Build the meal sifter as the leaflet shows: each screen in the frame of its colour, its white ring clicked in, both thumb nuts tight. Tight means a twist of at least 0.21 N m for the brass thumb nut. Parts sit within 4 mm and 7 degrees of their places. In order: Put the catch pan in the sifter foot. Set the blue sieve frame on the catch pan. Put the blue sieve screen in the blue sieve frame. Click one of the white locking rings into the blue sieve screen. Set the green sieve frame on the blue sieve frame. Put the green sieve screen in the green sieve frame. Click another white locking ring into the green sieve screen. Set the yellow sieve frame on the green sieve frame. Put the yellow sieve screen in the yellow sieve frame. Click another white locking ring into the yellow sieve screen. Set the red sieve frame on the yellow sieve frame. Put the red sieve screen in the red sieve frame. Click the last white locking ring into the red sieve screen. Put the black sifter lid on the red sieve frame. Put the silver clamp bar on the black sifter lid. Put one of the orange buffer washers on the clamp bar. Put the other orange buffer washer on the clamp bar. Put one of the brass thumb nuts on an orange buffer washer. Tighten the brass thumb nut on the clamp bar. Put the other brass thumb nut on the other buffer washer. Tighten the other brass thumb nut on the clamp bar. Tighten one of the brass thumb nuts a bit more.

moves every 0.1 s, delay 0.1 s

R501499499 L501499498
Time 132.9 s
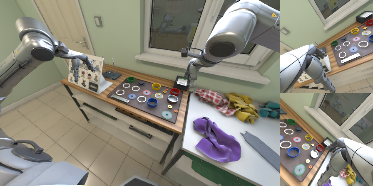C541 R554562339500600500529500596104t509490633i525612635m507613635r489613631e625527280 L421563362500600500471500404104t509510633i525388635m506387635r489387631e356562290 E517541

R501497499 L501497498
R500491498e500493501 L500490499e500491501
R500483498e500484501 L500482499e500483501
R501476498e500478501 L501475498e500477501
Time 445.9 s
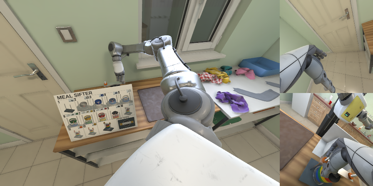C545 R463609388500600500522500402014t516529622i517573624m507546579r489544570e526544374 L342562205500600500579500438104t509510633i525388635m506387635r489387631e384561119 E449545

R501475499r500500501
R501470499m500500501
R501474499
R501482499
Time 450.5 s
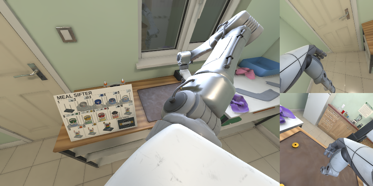C545 R587624387499600499526499404041t514522634i525579635m507580635r489543571e586521348 L341562206500600500579500438104t509510633i525388635m506387635r489387631e383561119 E449545

R550519498
R550518498
R545516498
R538514498
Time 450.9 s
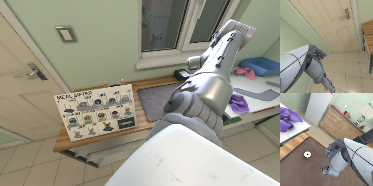C545 R609633386499600499526499404042t514522634i525579635m507580635r489543571e585526350 L341562206500600500579500438104t509510633i525388635m506387635r489387631e383561119 E449545

R529510498
R521507498e496510505
R512504499e497506503
R505501500e498502501
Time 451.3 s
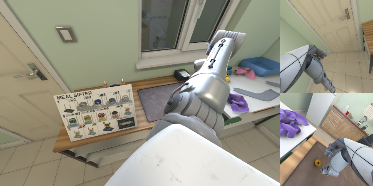C545 R622638386500600499526499404042t514522634i525579635m507580635r489543571e585533352 L341562206500600500579500438104t509510633i525388635m506387635r489387631e383561119 E449545

R503500498
hold
hold
hold
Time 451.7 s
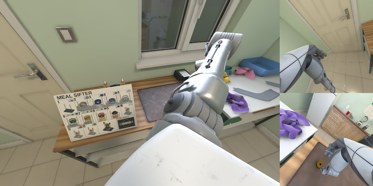C545 R624639386500600500526500404042t514522634i525579635m507580635r489543571e584534353 L341562206500600500579500438104t509510633i525388635m506387635r489387631e383561119 E449545

hold
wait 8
R499510500
R499521500
R500524500
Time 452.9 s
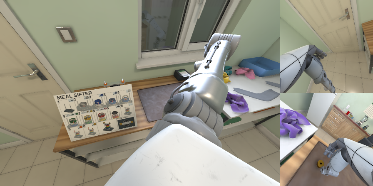C545 R623642387500600500526500404042t514522634i525579635m507580635r489543571e584535354 L341562206500600500579500438104t509510633i525388635m506387635r489387631e383561119 E449545

R501519499
R501512499
R500506499
hold
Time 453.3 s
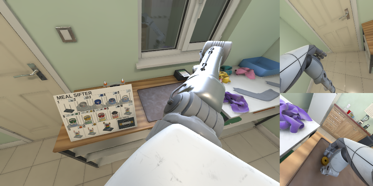C545 R623649386500600499526499404042t514522634i525579635m507580635r489543571e583542355 L341562206500600500579500438104t509510633i525388635m506387635r489387631e383561119 E449545

hold
Rt500502500i500499500m500498500
Rt501505500i500495500m500495500
hold
Rt501505500i500495500m500495500
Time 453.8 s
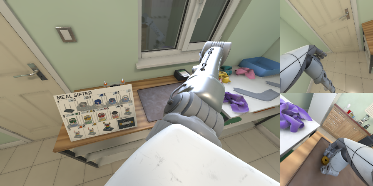C545 R623650386500600500526500404036t514525634i525577635m507577635r489543571e582543356 L341562206500600500579500438104t509510633i525388635m506387635r489387631e383561119 E449545

Rt501504500i500495500m500495500
Rt501504500i500495500m500495500
Rt501504500i500495500m500495500
Rt501504500i500495500m500495500
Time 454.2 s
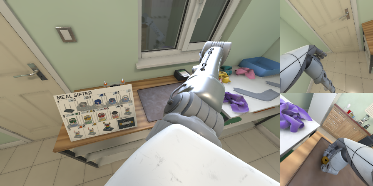C545 R623649386500600500526500404026t515529634i525571635m507571635r489543571e583543356 L341562206500600500579500438104t509510633i525388635m506387635r489387631e383561119 E449545

Rt500502499i500499499m500499499
Rt501509498i499496499m500497498r500501498
Rt501515496i499494498m500494497r500500497
Rt501517495i499492498m500493497r500500497
R500498498t501517495i499491497m500492497r500500497
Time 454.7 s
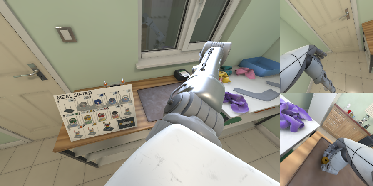C545 R623650386500600500526500404023t515531634i525570635m507570635r489544570e582543356 L341562206500600500579500438104t509510633i525388635m506387635r489387631e383561119 E449545

R500494498t501516495r500500497
R500489499t501513497i499492498m500493498r500500497
R500483499t501511497i499494498m500494498r500500497
R500479499t501511497r500501497
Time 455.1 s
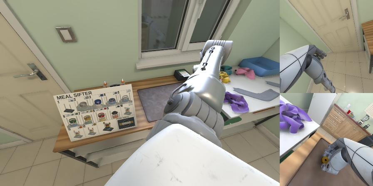C545 R623648386500600500526500404022t515532634i526569635m507569635r489544566e583541355 L341562206500600500579500438104t509510633i525388635m506387635r489387631e383561119 E449545

R501479499t501511497m499495498r500501497
R501482499t501513496i499493498m499494498r500501497
R500489499t501515496i499492498m499493498
R500494499t501517495i499491498m500492497r500501498
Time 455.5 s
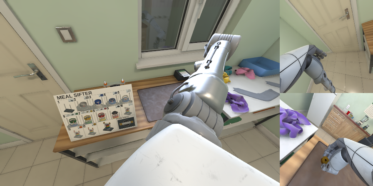C545 R623640386500600500527500404022t515531634i526569635m507569635r489545562e584535353 L341562206500600500579500438104t509510633i525388635m506387635r489387631e383561119 E449545

Rt501516495r500502499
Rt501516495
Rt501516495
Rt501516495
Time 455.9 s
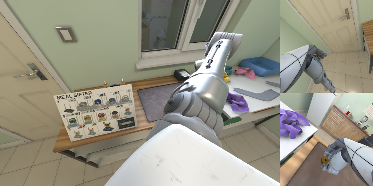C545 R623639386500600500526500404021t515532634i526569635m507569635r489547560e584534353 L341562206500600500579500438104t509510633i525388635m506387635r489387631e383561119 E449545

R498498498500499500500t501516495
R487494498500495500500t501516495
R473490498501491500500t501516495
R459485498500487500500t501516495i498491497
R450482498500484500500t501516495
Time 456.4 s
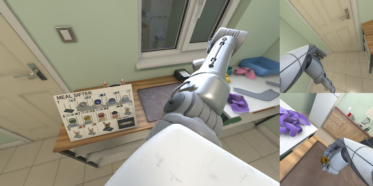C545 R618637386500600500533500406021t516532634i526569635m507569635r489547560e585529351 L341562206500600500579500438104t509510633i525388635m506387635r489387631e383561119 E449545

R447482498500482500500t501516495
R447482498499482501500t501516496
R447482498499483501500t501516496
R446482498499483500500t501516496
